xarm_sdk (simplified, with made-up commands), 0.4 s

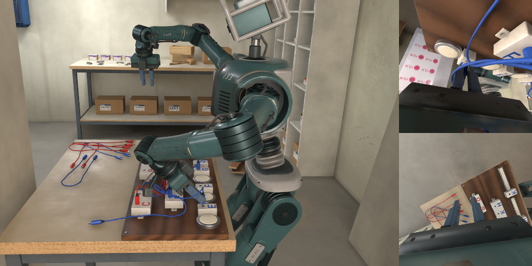R 405 -329 1138, -7 -25 -96, -97 25 0, 26. L 218 289 931, -66 -14 -74, 21 -98 0, 11. Base. Camera 285 1222 1432, -6 -95 -31, -100 6 3
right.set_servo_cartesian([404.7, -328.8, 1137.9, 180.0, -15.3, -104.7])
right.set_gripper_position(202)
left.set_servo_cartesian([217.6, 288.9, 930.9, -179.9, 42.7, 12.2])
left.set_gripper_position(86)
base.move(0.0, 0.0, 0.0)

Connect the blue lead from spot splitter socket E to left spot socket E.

left.set_servo_cartesian([217.5, 288.8, 921.8, -179.9, 42.6, 12.2])
left.set_gripper_position(52)
base.move(-0.2, 0.1, 0.0)
